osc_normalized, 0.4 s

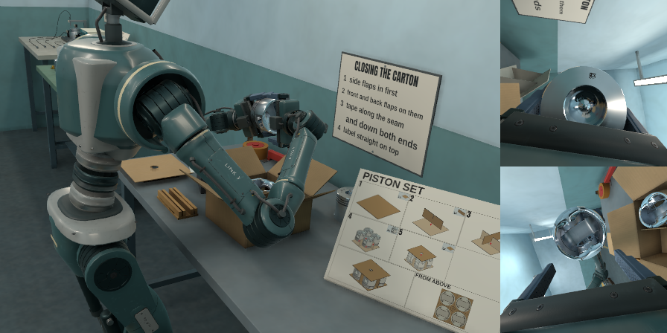R 448 -55 355, 18 97 -18, -1 -18 -98, 110. L 514 19 344, 40 -86 32, -31 20 93, 105. Base. Camera -359 -1145 733, 53 77 -36, 84 -55 5

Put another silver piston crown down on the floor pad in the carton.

[0.000, 0.000, 0.000, 0.000, 0.000, 0.000, -1.00, -0.003, -0.011, 0.003, -0.012, -0.011, -0.006, -0.71, 0.000, 0.000, 0.000]
